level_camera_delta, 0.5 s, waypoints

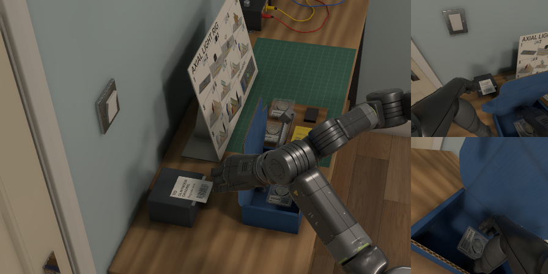R 124 1237 1187, 2 100 7, -96 0 28, 70, tips 15 5 124, 21 91 125, 4 88 125, -13 88 122, -28 85 109. L 34 1043 1045, 11 87 48, 98 0 -22, 96, tips 15 12 123, 21 -106 124, 4 -106 125, -13 -107 122, -28 -104 102. Base. Camera 1257, -3 66 75, 100 5 0

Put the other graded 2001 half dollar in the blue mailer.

R509435514500500500499t500500500i500498500m500500500r500501500l501504499 L500500500500500500500 B500500500
